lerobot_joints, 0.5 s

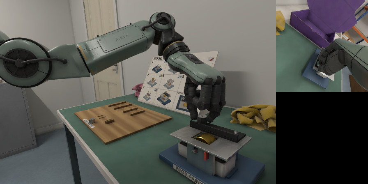R joints 25 50 58 -36 -96 65, 686 -407 102, -2 1 -100, -15 -99 0, 6, tips 14 39 149, 26 74 150, 8 53 84, -14 50 74. Torso joints 576. Camera 310 -566 251, 68 70 -20, 71 -70 -7
{"j1.pos": 25.0, "j2.pos": 50.2, "j3.pos": 58.4, "j4.pos": -35.6, "j5.pos": -96.3, "j6.pos": 65.3, "grip.pos": 5, "thumb_x.pos": 14.3, "thumb_y.pos": 38.6, "thumb_z.pos": 148.6, "index_x.pos": 26.3, "index_y.pos": 73.7, "index_z.pos": 149.8, "middle_x.pos": 8.3, "middle_y.pos": 53.4, "middle_z.pos": 83.6, "ring_x.pos": -14.2, "ring_y.pos": 50.2, "ring_z.pos": 73.5, "t1.pos": 576.4}

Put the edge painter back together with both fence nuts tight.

{"j1.pos": 25.0, "j2.pos": 50.2, "j3.pos": 58.4, "j4.pos": -35.6, "j5.pos": -96.4, "j6.pos": 65.3, "grip.pos": 11, "thumb_x.pos": 21.6, "thumb_y.pos": 33.9, "thumb_z.pos": 148.7, "index_x.pos": 20.3, "index_y.pos": 79.6, "index_z.pos": 149.7, "middle_x.pos": 8.3, "middle_y.pos": 53.4, "middle_z.pos": 83.7, "ring_x.pos": -14.2, "ring_y.pos": 50.2, "ring_z.pos": 74.5, "t1.pos": 576.4}
